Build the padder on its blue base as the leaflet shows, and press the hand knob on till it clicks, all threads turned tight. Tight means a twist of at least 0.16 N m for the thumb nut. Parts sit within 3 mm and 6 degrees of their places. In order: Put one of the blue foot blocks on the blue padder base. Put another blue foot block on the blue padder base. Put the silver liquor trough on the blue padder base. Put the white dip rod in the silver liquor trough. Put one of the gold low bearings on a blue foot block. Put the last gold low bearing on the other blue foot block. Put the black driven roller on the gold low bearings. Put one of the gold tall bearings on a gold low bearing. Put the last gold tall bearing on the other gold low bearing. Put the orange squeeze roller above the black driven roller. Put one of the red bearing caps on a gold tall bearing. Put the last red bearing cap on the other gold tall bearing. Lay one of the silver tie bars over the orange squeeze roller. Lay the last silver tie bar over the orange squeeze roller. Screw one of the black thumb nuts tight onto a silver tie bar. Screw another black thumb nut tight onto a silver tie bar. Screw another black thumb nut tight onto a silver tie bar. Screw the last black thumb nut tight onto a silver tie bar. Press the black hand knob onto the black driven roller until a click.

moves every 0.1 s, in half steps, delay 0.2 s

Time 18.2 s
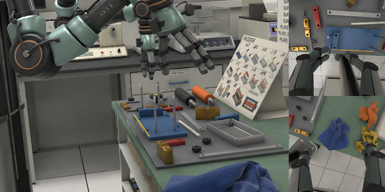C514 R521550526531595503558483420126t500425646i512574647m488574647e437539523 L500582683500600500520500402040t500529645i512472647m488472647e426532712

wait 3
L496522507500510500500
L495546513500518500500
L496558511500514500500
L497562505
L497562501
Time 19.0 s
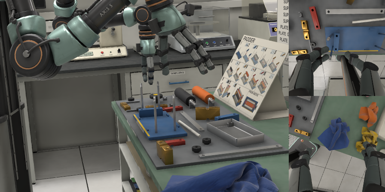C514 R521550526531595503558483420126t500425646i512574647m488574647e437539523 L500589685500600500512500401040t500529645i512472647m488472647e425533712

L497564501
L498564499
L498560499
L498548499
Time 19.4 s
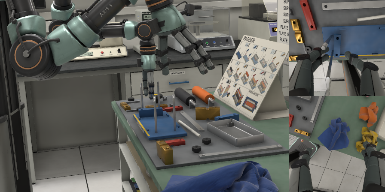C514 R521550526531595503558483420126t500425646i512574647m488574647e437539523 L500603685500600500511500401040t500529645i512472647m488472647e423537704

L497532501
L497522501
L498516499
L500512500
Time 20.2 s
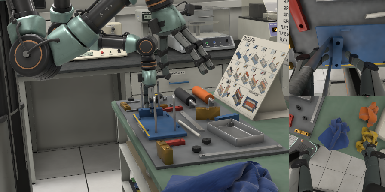C514 R521550526531595503558483420126t500425646i512574647m488574647e437539523 L500615685500600500511500401040t500529645i512472647m488472647e423540698

Lt500496500i500505500m500505500
Lt500495500i500506500m500506500
Lt500495500
Lt500495500i500506500m500506500
Lt500495500i500506500m500506500
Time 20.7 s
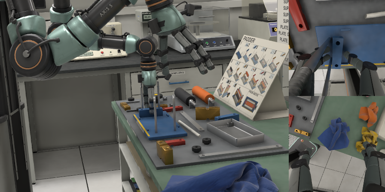C514 R521550526531595503558483420126t500425646i512574647m488574647e437539523 L500615685500600500511500401032t500525645i512476647m488476647e423540697

Lt500495500i500506500m500506500
Lt500495500i500506500m500506500
Lt500499500i500501500m500501500
Lt500490496i500508497m500508497
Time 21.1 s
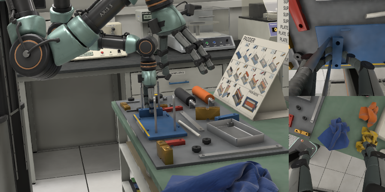C514 R521550526531595503558483420126t500425646i512574647m488574647e437539523 L500615685500600500511500401021t500521646i512482648m488482647e423540697

Lt500480491i500516493m500516493
L498496499t500473486i500522490m500522490
L499472497500498500500t500474487m500521491
L499444497500496500500t500474487m500521491
L501418498500494500500
L502402497500492500500
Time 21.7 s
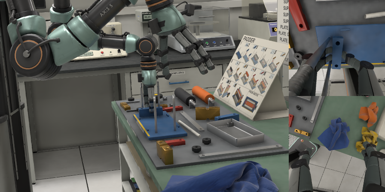C514 R521550526531595503558483420126t500425646i512574647m488574647e437539523 L500614685500600500512500401018t500518645i512483646m488483646e423540698

L503398495500492500500
L503402495500494500500
L502418497500496500500
L501438498500496500500
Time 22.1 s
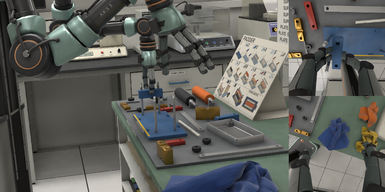C514 R521550526531595503558483420126t500425646i512574647m488574647e437539523 L501595684500600500517500401018t500518645i512483646m488483646e424536706

L501466498
hold
hold
hold
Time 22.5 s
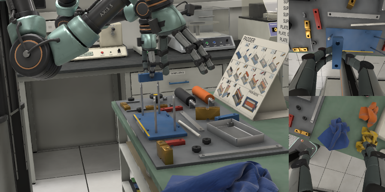C514 R521550526531595503558483420126t500425646i512574647m488574647e437539523 L501582684501600500520500402018t500518645i512483646m488483646e427532713

hold
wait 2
L495498513
L493500528
L492502535
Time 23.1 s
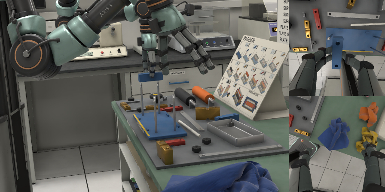C514 R521550526531595503558483420126t500425646i512574647m488574647e436539523 L501582684501600500520500402018t500518645i512483646m488483646e427532713

L493504528
L495504518
L495504504
L497506498502500501500
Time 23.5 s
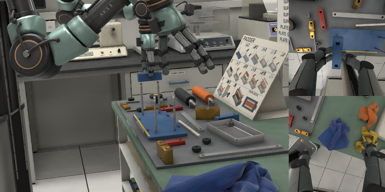C514 R521550526531595503558483420126t500425646i512574647m488574647e436539523 L500583690501600500519500402018t500518645i512483646m488483646e427525722

L497508496
L498508499
L497508501
L497506501
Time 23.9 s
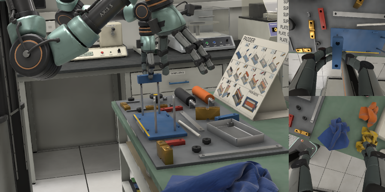C514 R521550526531595503558483420126t500425646i512574647m488574647e437539523 L500585690500600501519501402018t500518645i512483646m488483646e427526721

hold
hold
hold
L498520499
L498548499
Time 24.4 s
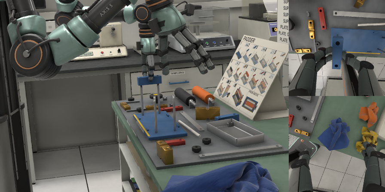C514 R521550526531595503558483420126t500425646i512574647m488574647e437539523 L500586690500600501520501402018t500518645i512483646m488483646e426527720

L498566499
L498574499
L498578499
L498574499
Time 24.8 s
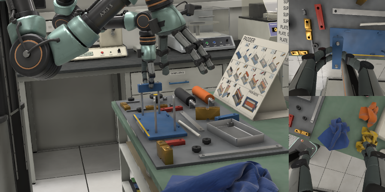C514 R521550526531595503558483420126t500425646i512574647m488574647e437539523 L500595690500600500519500402018t500518645i512483646m488483646e424531714

L497562501
L497546501
L498530499
L498518499
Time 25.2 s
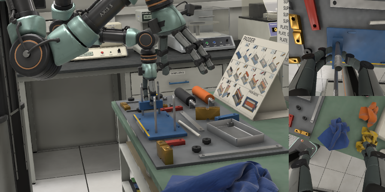C514 R521550526531595503558483420126t500425646i512574647m488574647e437539523 L500611690499600500520500402018t500518645i512483646m488483646e423537704

hold
L497500501
hold
hold
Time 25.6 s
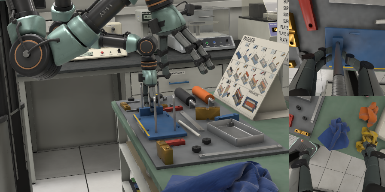C514 R521550526531595503558483420126t500425646i512574647m488574647e437539523 L500616690500600501519501402018t500518645i512483646m488483646e424538701

Lt500487495i500511496m500511496
L497498501t500499500i500501500m500501500
Lt500501500i500499500m500499500
L498492499t500502500i500497500m500497500
L498474499t500503500i500496500m500496500
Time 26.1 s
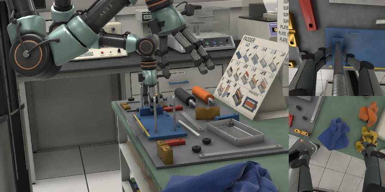C514 R521550526531595503558483420126t500425646i512574647m488574647e437539523 L500616690500600501519501402020t500520645i512483647m488483647e423538701

L498452499t500505500i500493500m500493500
L497446501t500505500
L497452501t500503500i500496500m500496500
L498470499
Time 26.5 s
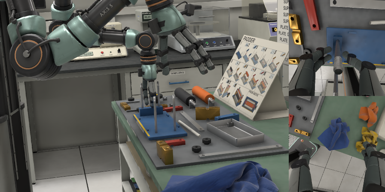C514 R521550526531595503558483420126t500425646i512574647m488574647e437539523 L500609690500600501519501402029t500524645i512477647m488477647e423537704

L500488500
hold
hold
hold
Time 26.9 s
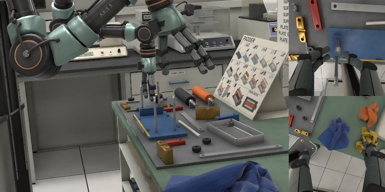C514 R521550526531595503558483420126t500425646i512574647m488574647e437539523 L500604690500600501519501402034t500526645i512475647m488475647e423535708

hold
L498470499t500498500i500502500m500502500
L498442499t500495499i500505499m500505499
L499424502t500499500i500502500m500502500
L504420505497498501500i500499500m500499500
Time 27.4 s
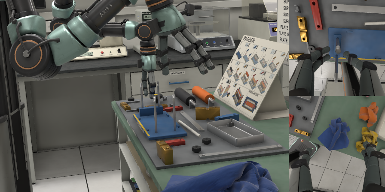C514 R521550526531595503558483420126t500425646i512574647m488574647e437539523 L500600690500600501519501402032t500525645i512476647m488476647e423534709

L523434520499490502500t500502501i500498500m500498500
L547458535500482500500
L567484549500476500500
L581500557500472500500
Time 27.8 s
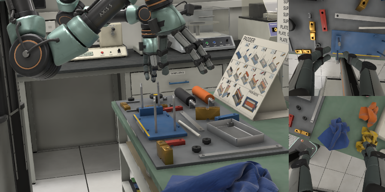C514 R520550526531595503558483420126t500425646i512574647m488574647e437539523 L505585694500600500526500403032t500525646i512476647m488476646e430526721

L581518559500472500500
L580530558500472500500
L578538557501472498500
L578538557501472498500
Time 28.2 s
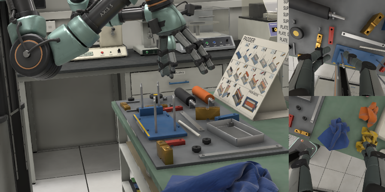C514 R521550526531595503558483420126t500425646i512574647m488574647e437539523 L520588705499600500543500410032t500525646i512476646m488476646e441527720

L578538557501472498500
L574536553501474498500
L562532544503478499500
L544522532503484499500
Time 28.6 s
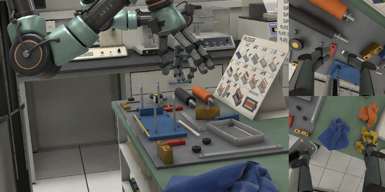C514 R521550526531595503558483420126t500425646i512574647m488574647e436539523 L539597719499600499562499422032t500525646i512476646m488476646e461528710

L521510516
L503502506502498497500
L497498501
hold
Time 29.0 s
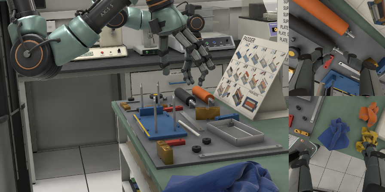C514 R521550526531595503558483420126t500425646i512574647m488574647e436539522 L546600723499600499568500427032t500525646i512476646m488476646e469526707

B500500499
B500496490
B499490474
B499484457
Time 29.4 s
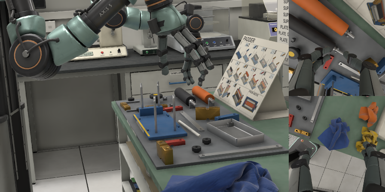C514 R520550526531595503558483420126t500425646i512574647m488574647e436539522 L546600723500600500568500426032t500525646i512476646m488476646e469526707

B498479444
B498476437
B498476436
B498479441
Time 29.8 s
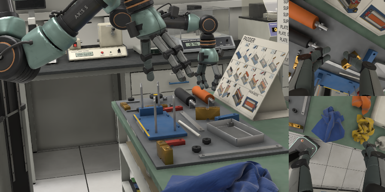C514 R507550505531595498546483413126t500425646i512574647m488574647e425539514 L558600697500600499557499418032t500525646i512476646m488476646e478526694

B498483453
B499489470
B500496486
hold
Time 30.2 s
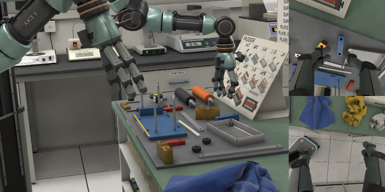C514 R486550481531595494532484407126t500425646i512574647m488574647e406539504 L567600663500600500544500410032t500525646i512476646m488476646e489526672

hold
hold
hold
hold
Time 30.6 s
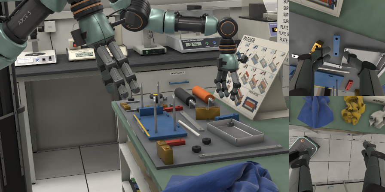C514 R485550481531595493531483406126t500425646i512574647m488574647e403539503 L568600662500600500543500410032t500525646i512476646m488476646e490526669

hold
hold
hold
L498502499
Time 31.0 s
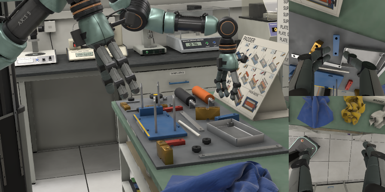C514 R485550481531595493531483406126t500425646i512574647m488574647e403539503 L568600661500600500543500410032t500525646i512476646m488476646e490526669

L498512492
L498522487500502500500
L497516489
hold
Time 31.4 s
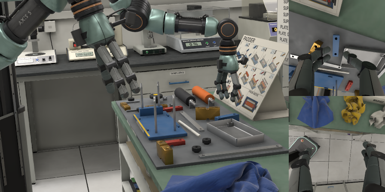C514 R485550481531595493531483406126t500425646i512574647m488574647e403539503 L568602661500600500543500410032t500525646i512476646m488476646e490526668

hold
L497498501
hold
hold
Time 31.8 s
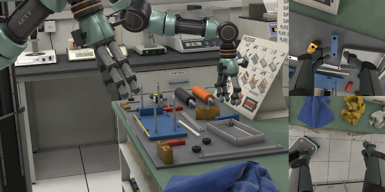C514 R485550481531595493531483406126t500425646i512574647m488574647e403539503 L568604660500600500542500409032t500525646i512476646m488476646e491527667

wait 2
L494518506501498498500
L492538514
L490554513
L495556509
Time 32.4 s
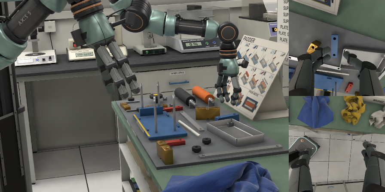C514 R485550481531595493531483406126t500425646i512574647m488574647e403539503 L568605660500600500542500409032t500525646i512476646m488476646e491527666

L496548503
L499532502
L498516499
L496508500
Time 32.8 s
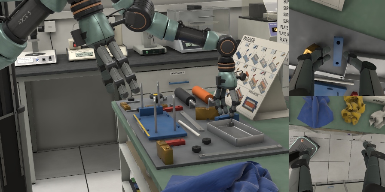C514 R485550481531595493531483406126t500425646i512574647m488574647e403539503 L567617662500600500543500410032t500525646i512476646m488476646e494526662

hold
hold
hold
hold
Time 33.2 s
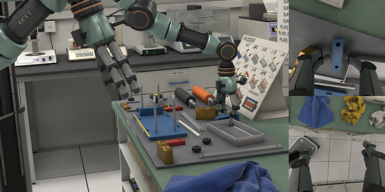C514 R485550481531595493531483406126t500425646i512574647m488574647e403539503 L567620662500600500543500410032t500525646i512476646m488476646e495525660

Lt500494500i500505500m500505500
L498498499
hold
Lt500500499i500505500m500505500
Li500505500m500505500
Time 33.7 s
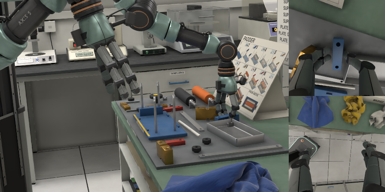C514 R485550481531595493531483406126t500425646i512574647m488574647e403539503 L567620662500600500543500410025t500521646i512479646m488479646e495525660

Lt500501500i500505500
Lt500494499i500503499m500502499
Lt500483494i500509496m500509496
Lt500473488i500516493m500516493
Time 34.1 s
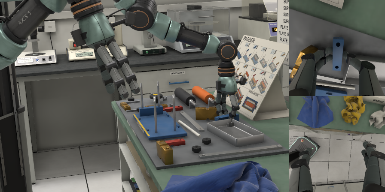C514 R485550481531595493531483406126t500425646i512574647m488574647e403539503 L567620662500600500543500410022t500522646i512483647m488483647e496525660

Lt500473487i500519492m500519492
L497482501t500474487i500520491m500520491
L497454501500498500500i500521491
L491428500500500500500
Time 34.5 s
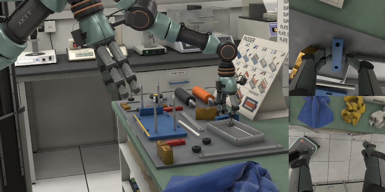C514 R485550481531595493531483406126t500425646i512574647m488574647e403539503 L567620662500600500543500410018t500518645i512483646m488483646e496525659

L479416493
L465412489500504500500
L444422480500506500500
L428430473499508502500
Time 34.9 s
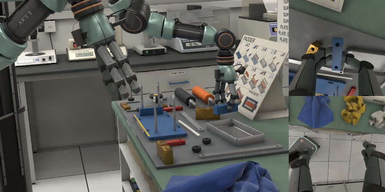C514 R485550481531595493531483406126t500425646i512574647m488574647e403539503 L566608661501600500543500410018t500518645i512483646m488483646e488528668

L419434469499510502500
L415432468499510502500
L412436469499510502500
L410446468499510502500
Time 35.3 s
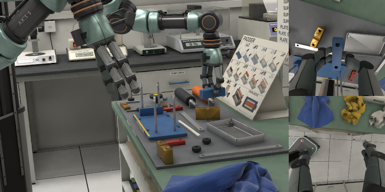C514 R485550481531595493531483406126t500425646i512574647m488574647e403539503 L552592656501600501537500407018t500518645i512483646m488483646e476529681

L403464464499512502500
L400484462499512502500
L393494461499512502500
L401498463499512502500
